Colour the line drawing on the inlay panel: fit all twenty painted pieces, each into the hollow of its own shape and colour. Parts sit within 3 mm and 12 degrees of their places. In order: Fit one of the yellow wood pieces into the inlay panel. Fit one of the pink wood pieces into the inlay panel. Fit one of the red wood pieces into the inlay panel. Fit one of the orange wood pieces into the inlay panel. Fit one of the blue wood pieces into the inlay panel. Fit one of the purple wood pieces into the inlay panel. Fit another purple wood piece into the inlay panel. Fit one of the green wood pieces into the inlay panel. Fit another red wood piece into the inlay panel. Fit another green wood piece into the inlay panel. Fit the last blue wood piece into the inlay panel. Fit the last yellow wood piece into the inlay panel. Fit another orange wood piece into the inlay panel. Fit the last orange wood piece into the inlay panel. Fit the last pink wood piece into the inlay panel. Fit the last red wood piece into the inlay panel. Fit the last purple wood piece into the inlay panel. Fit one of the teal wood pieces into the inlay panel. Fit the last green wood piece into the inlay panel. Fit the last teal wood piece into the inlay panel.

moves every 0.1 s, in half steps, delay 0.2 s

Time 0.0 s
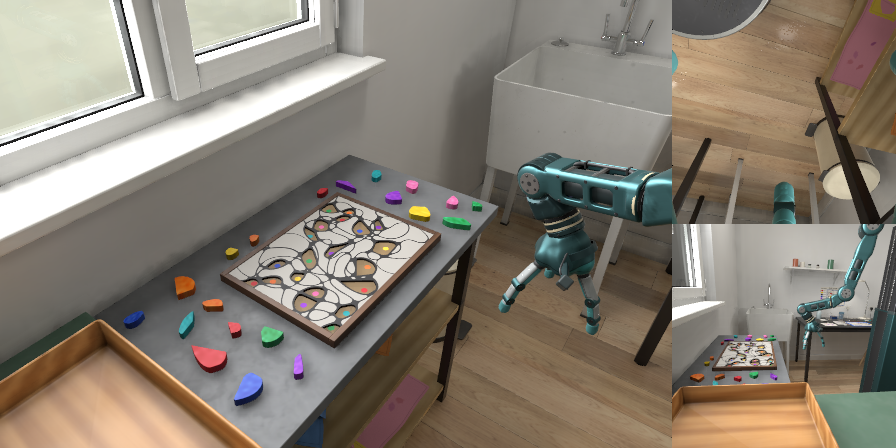C535 R600661422500600500437500578148t500416653i573542653m427542653e621577384

hold
R498498504501500502500
R496494508504500502500
R493490511505500503500
R490486513508498504500
R488484517509498505500t500506500i495497500m505497500
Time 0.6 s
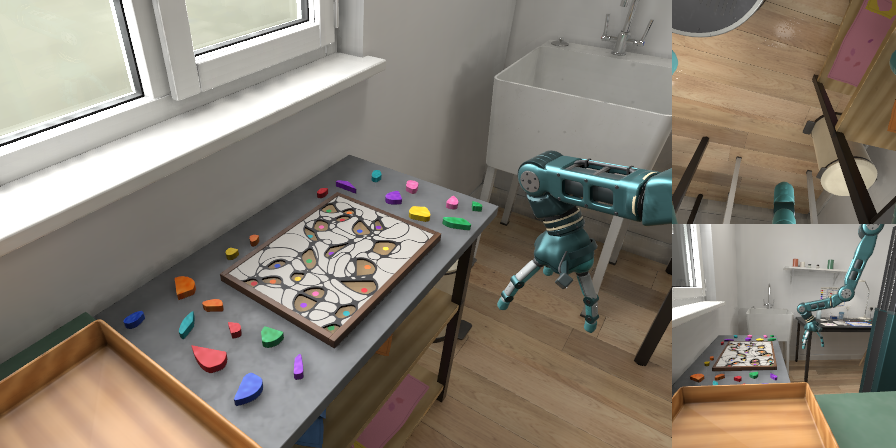C535 R600660423499600502437498578148t500416653i573542653m427542653e621577384

R489482519511498507500t500512500i490494500m510494500
R487480523511498507500t500511500i490494500m510494500
R487478526512498508500t500509500i491495500m509495500
R488476527513498507500t500506500i491495500m509495500
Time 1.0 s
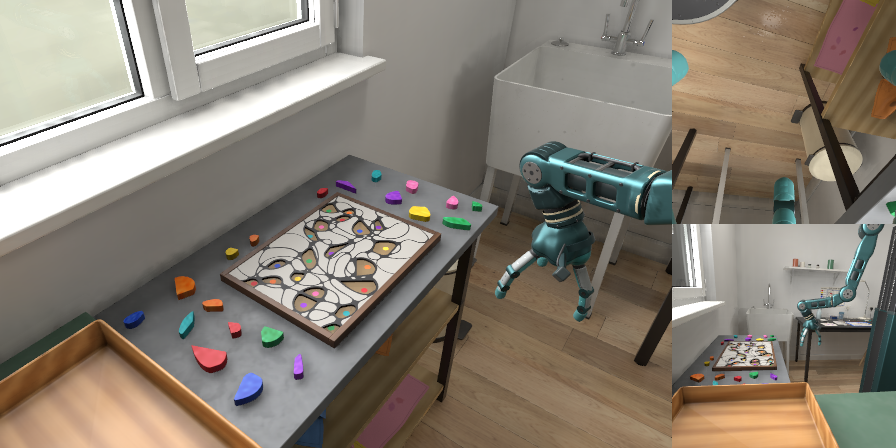C535 R597656427495599509436490576134t500425653i565538653m435538653e622577382

R491476527513496507500t500505500i491495500m509495500
R490474529513494507500t500505500i491495500m509495500
R490474529512494506500t500507500i491495500m509495500
R488474527512496506500t500508500i491495500m509495500
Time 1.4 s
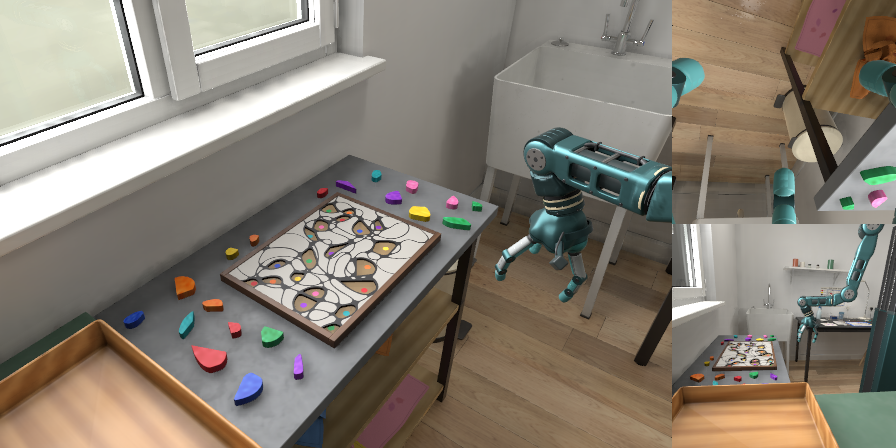C535 R594651433489598517435479573112t500433653i555531653m445531653e623578381

R490472529512496506500t500508500i490494500m510494500
R491472527514494504500t500508500i490494500m510494500
R494472528514492504500t500508500i490494500m510494500
R500476526511490501500t500508500i490494500m510494500
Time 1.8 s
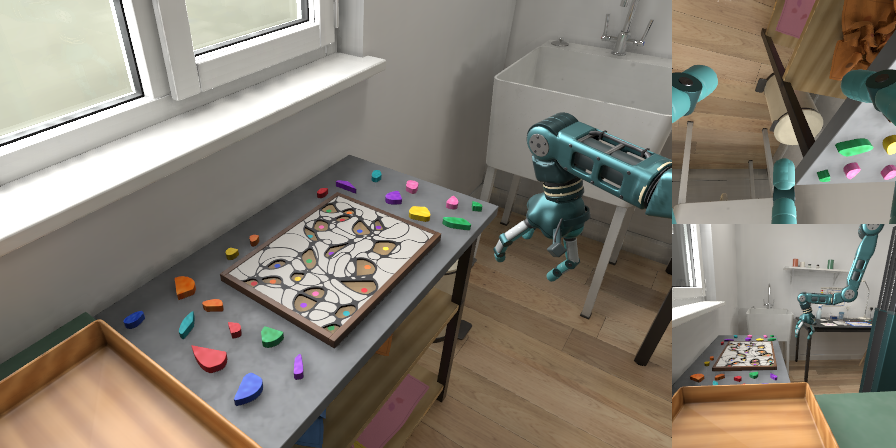C535 R592645439484595526434470569089t500442653i544525653m456525653e623578381

R511478527508484497500t500509500i489494500m511494500
R523482525507478492500t500512500i489494500m511494500
R530486522504476489500t500512500i494496500m506496500
R536494513499476486500t500513500i495497500m505497500
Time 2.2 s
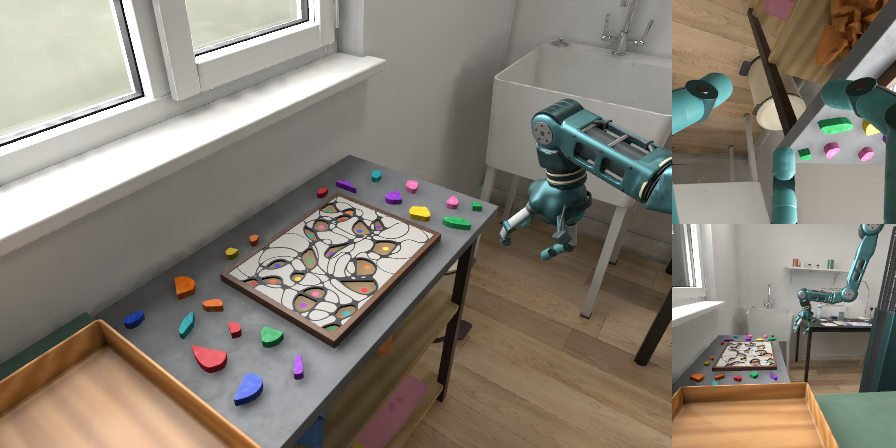C535 R593640445481593531427466560063t500453653i531518653m469518653e623578381

R538500506495478484500t500513500i496498500m504498500
R538506500490480485500t500504499i493496498m507496498
R538510496489482486500t500510496i485491494m515491494
R537512491489484486500t500503499i497499499m503499499
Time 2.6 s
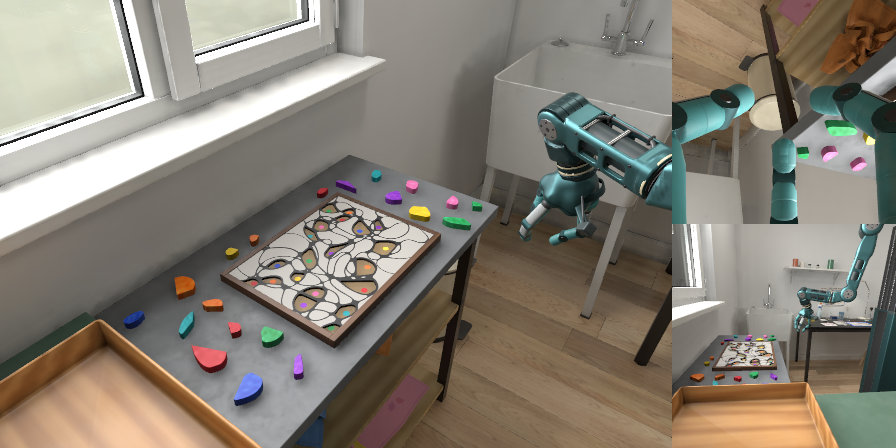C535 R601639447486595526415475546042t500469653i525514653m475514653e624578382

R537512489487484487500t500502501i504502502m496502502
R536510487486486488500
R536510487486486488500
R534510485484486490500i502501500m498501500
